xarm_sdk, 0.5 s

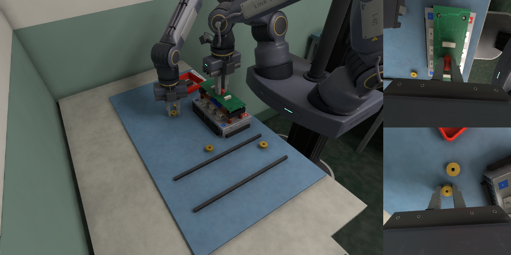R 549 -157 24, 0 0 -100, -92 40 0, 22. L 412 -53 124, 0 0 -100, -100 3 0, 13. Base. Camera 804 458 551, -34 -65 -68, -85 52 -6
right.set_servo_cartesian([548.6, -157.4, 23.5, -179.9, -0.1, -113.5])
right.set_gripper_position(171)
left.set_servo_cartesian([411.7, -52.9, 124.4, -179.9, -0.1, -91.4])
left.set_gripper_position(99)
base.move(0.0, 0.0, 0.0)

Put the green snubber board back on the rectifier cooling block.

right.set_servo_cartesian([548.5, -157.6, 22.8, -179.8, -0.2, -113.6])
right.set_gripper_position(0)
left.set_servo_cartesian([411.4, -53.0, 111.3, -179.8, -0.1, -91.4])
left.set_gripper_position(0)
base.move(0.0, -0.1, 0.0)
